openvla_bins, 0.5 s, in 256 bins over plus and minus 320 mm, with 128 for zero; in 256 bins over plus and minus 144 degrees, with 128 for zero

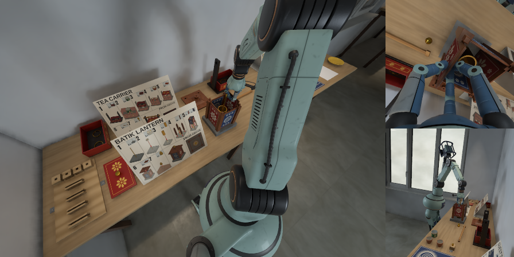R 227 -177 760, 5 50 86, -87 45 -21, 1, tips 0 -12 146, 5 4 145, -6 4 145. Base. Head -32 57. Camera 1550, 0 -54 -84

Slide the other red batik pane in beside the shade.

128 135 138 128 128 128 0 128 128 128 128 128 128 128 128 128 128 128 128 128 128
